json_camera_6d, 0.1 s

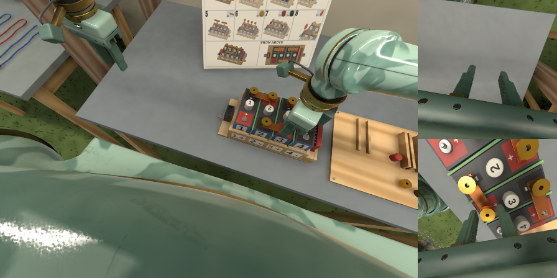R 207 -32 429, 0 38 93, 59 -75 31, 34. L -249 -204 433, 0 38 92, -89 -41 17, 42. Base. Head 19 68. Camera 497, 0 -38 -92
{"right": {"position": [0.207, -0.032, 0.429], "rotation": [-0.807, -0.546, 0.223, 0.590, -0.747, 0.305], "gripper": 0.034}, "left": {"position": [-0.249, -0.204, 0.433], "rotation": [-0.447, 0.827, -0.341, -0.895, -0.414, 0.168], "gripper": 0.042}, "base": [0.000, 0.000, 0.000], "head": [0.329, 1.179]}

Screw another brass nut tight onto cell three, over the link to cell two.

{"right": {"position": [0.208, -0.032, 0.429], "rotation": [-0.886, -0.430, 0.176, 0.464, -0.820, 0.335], "gripper": 0.000}, "left": {"position": [-0.248, -0.204, 0.433], "rotation": [-0.447, 0.827, -0.341, -0.895, -0.414, 0.168], "gripper": 0.042}, "base": [0.000, 0.000, 0.000], "head": [0.329, 1.179]}
